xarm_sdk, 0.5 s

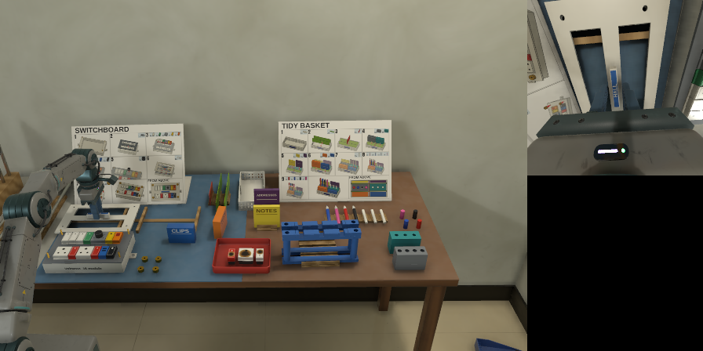R 32 672 41, 1 0 -100, 4 -100 0, 28. Base. Camera 727 -670 1064, -6 84 -54, 100 6 -2
arm.set_servo_cartesian([31.9, 671.5, 41.2, -179.9, -0.4, 2.4])
arm.set_gripper_position(214)
base.move(0.0, 0.0, 0.0)

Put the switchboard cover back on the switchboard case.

arm.set_servo_cartesian([31.6, 672.2, 40.9, -179.9, -0.4, 2.5])
arm.set_gripper_position(0)
base.move(0.1, 0.0, 0.0)
